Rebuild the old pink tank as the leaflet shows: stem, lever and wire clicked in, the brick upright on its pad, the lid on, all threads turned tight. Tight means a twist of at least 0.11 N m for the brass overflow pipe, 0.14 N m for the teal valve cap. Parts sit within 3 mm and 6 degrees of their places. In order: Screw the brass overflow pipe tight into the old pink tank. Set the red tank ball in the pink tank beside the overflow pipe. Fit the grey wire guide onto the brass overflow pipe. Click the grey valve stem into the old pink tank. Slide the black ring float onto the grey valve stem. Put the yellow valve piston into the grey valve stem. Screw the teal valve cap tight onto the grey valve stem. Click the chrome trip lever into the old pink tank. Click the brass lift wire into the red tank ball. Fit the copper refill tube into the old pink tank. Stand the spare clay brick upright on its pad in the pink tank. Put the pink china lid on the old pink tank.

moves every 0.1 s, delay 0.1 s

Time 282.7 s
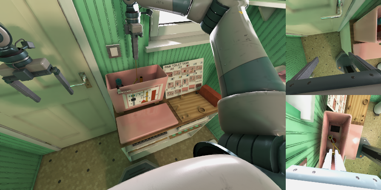C548 R491572384500600501533501406011e569516351 L398589322500600500594500534128e348534254 E480548

hold
hold
R501501499
R501508498
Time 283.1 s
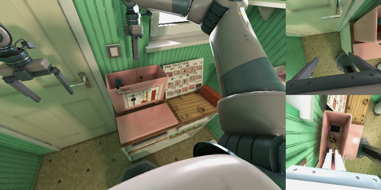C548 R491573384500600501533501406011e569517351 L398589322500600500594500534128e348534254 E480548

R502517499
R502525499
R502528499
R501529498
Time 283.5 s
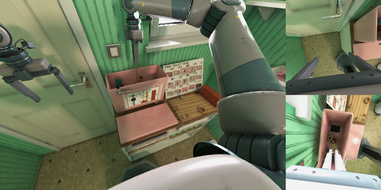C548 R491581384500600501533501406011e570520352 L398589322500600500594500534128e348534254 E480548

R501528499
R500526499
R500523499
R501514499
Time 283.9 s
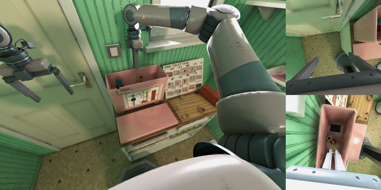C548 R491590384500600501533501406011e571525353 L398589322500600500594500534128e348534254 E480548

hold
hold
hold
R501500499
R501502499
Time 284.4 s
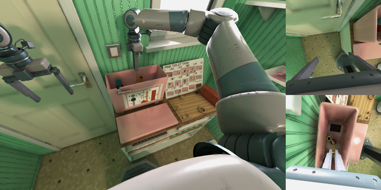C548 R491592384500600501533501406011e571526354 L398589322500600500594500534128e348534254 E480548

R501504499
R501505499
R501505499
R501506499
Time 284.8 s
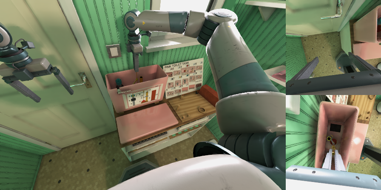C548 R491594384500600501533501406011e571527354 L398589322500600500594500534128e348534254 E480548

R501506499
R501506499
R501506499
R501506499e497502501
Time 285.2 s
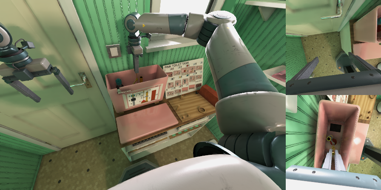C548 R491596384500600501533501406011e571529354 L398589322500600500594500534128e348534254 E480548

R501506499
R500505499
R501505499
R501506499
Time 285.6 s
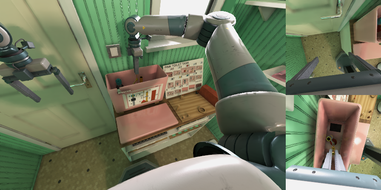C548 R491599384500600501533501406011e571529354 L398589322500600500594500534128e348534254 E480548

R501506499
R501506499
R501505499
R501505499
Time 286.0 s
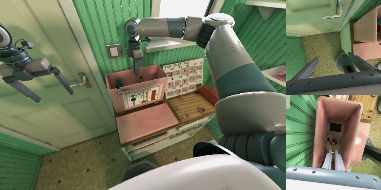C548 R491601384500600501533501406011e571530355 L398589322500600500594500534128e348534254 E480548

R501506499
R501506499
R501506499
R501506499
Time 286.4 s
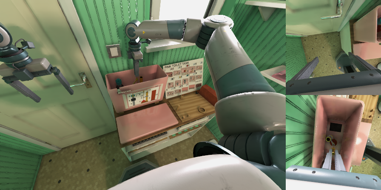C548 R491603384500600501533501406011e571531355 L398589322500600500594500534128e348534254 E480548

R501506499
R501506499
R501505499
R500505499
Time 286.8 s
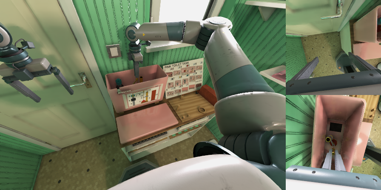C548 R491606384500600501533501406011e571533355 L398589322500600500594500534128e348534254 E480548

R500505499
R500506498
R501506498
R501506499
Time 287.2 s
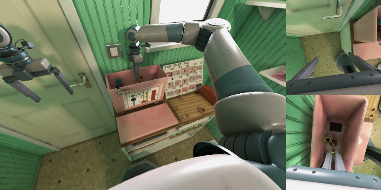C548 R491608384500600501533501406011e571534355 L398589322500600500594500534128e348534254 E480548

R501506499
R501506499
R501506499
hold
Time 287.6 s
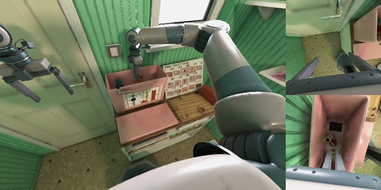C548 R491610384500600501533501406011e571535356 L398589322500600500594500534128e348534254 E480548

R501499499
hold
hold
hold
